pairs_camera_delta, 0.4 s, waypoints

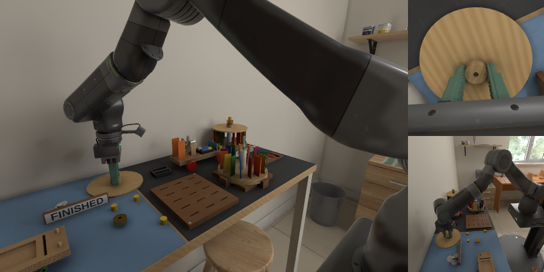R -272 130 625, 0 96 28, 34 26 -90, 30. Base. Camera 1117, 0 -96 -28

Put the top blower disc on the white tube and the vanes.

position x=+0 y=-5 z=-1 rotation rx=-0.3 ry=+0.2 rz=+0.2 grip=-29 | base forward=+0 left=+0 turn_left=+0.0
